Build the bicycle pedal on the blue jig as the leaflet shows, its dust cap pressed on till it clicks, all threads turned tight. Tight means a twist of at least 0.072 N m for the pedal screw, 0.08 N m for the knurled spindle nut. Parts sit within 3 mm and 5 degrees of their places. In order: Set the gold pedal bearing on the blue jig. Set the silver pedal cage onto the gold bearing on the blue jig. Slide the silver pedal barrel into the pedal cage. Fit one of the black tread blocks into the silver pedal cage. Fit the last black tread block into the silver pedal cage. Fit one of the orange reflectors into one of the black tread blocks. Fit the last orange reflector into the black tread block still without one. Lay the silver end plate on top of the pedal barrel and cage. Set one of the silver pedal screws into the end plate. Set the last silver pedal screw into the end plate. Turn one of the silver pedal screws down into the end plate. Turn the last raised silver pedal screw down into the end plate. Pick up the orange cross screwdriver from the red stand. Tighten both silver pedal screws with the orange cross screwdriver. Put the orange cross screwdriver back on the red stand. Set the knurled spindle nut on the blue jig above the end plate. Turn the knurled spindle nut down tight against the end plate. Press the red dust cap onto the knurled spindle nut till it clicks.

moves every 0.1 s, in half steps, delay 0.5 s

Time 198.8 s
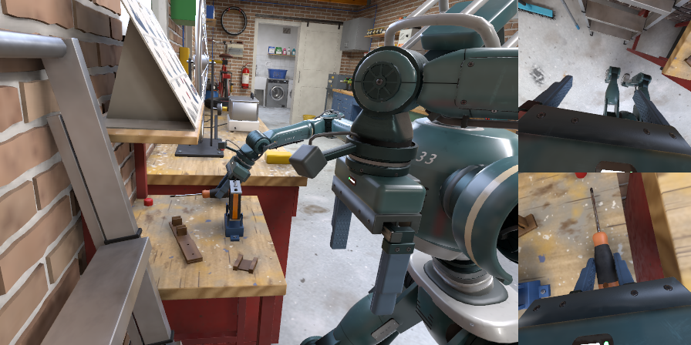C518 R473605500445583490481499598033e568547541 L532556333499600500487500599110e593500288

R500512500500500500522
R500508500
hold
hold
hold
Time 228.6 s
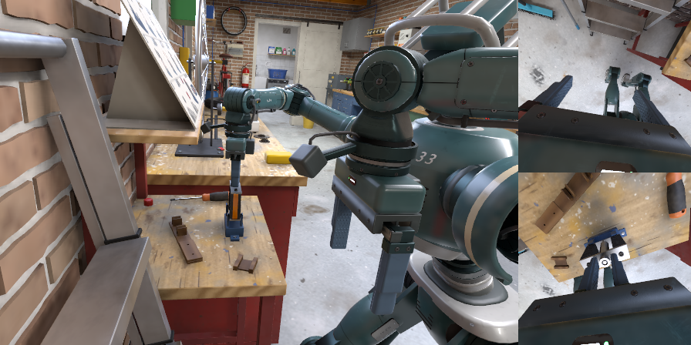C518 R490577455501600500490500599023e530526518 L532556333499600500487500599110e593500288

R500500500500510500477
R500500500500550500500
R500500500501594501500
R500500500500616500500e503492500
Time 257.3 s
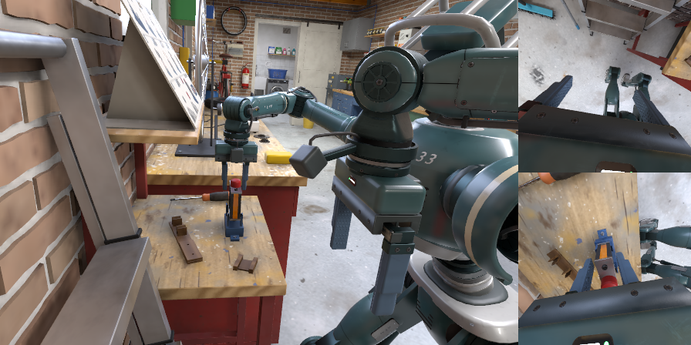C518 R489584463501600500599499514042e534528522 L532556333499600500487500599110e593500288

R515470507
R538478516
R559480523
R572482528
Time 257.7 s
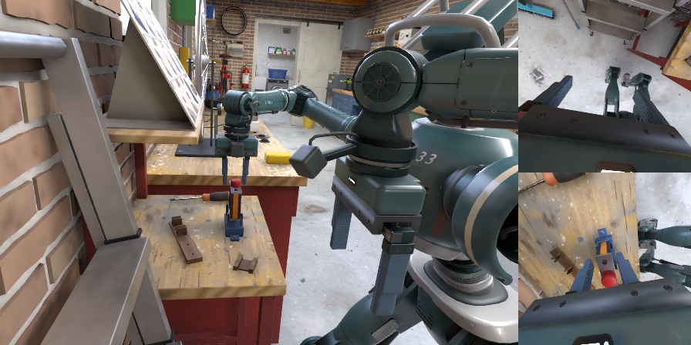C518 R489579463501600500599499514042e535526522 L532556333499600500487500599110e593500288

R573482529
R556486523
R535492513
R517496506
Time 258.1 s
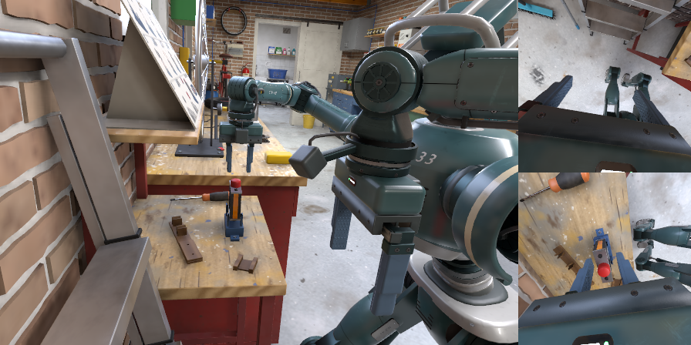C518 R493571464501600500599499514042e538524524 L532556333499600500487500599110e593500288

hold
hold
hold
hold
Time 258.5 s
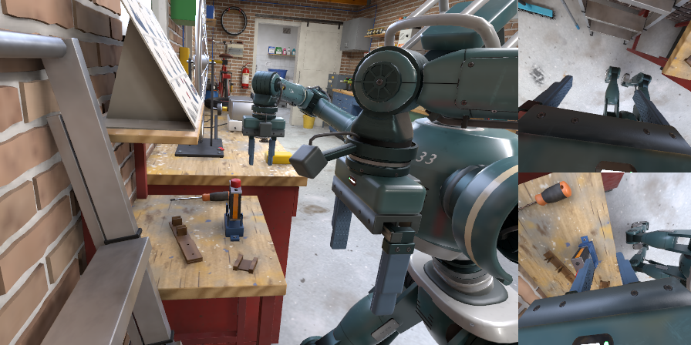C518 R507567470500600500599500514042e547528531 L532556333499600500487500599110e593500288

hold
hold
hold
hold
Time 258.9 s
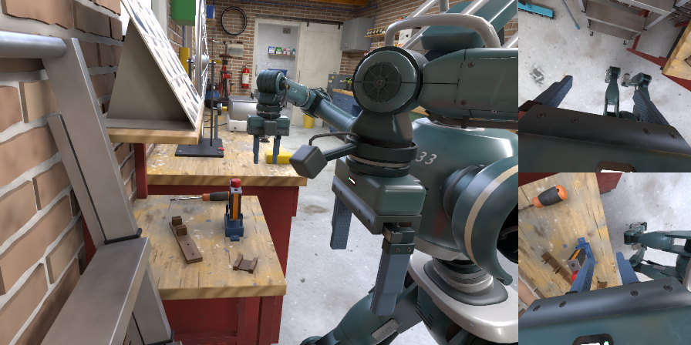C518 R509566471501600500599499514042e549529532 L532556333499600500487500599110e593500288

hold
hold
hold
hold
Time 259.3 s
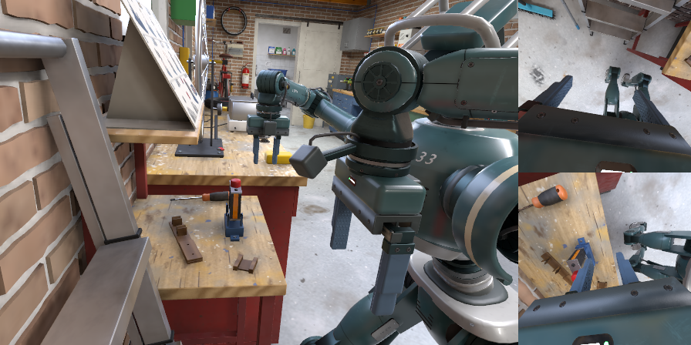C518 R509567471501600500599499514042e549529532 L532556333499600500487500599110e593500288

hold
hold
hold
hold
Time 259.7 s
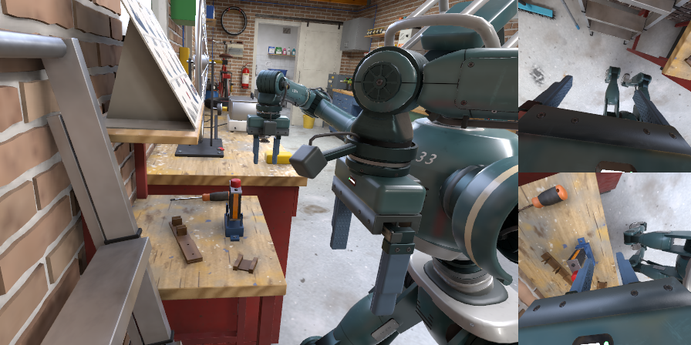C518 R509567471501600500599499514042e549529532 L532556333499600500487500599110e593500288

done
